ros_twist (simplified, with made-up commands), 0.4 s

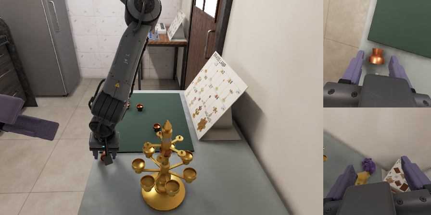R 398 -169 430, 89 42 -17, 38 -48 79, 94. L 209 91 30, -28 15 -95, 76 64 -12, 52. Base. Camera 651 -263 597, -42 72 -55, 85 52 3

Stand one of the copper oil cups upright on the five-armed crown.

right_twist: {linear: {x: 0.000, y: 0.000, z: 0.000}, angular: {x: 0.00, y: 0.00, z: 0.00}}
right_gripper: {position: 0.094}
left_twist: {linear: {x: -0.002, y: 0.001, z: -0.008}, angular: {x: 0.00, y: 0.00, z: 0.00}}
left_gripper: {position: 0.012}
cmd_vel: {linear: {x: 0.000, y: 0.000}, angular: {z: 0.000}}
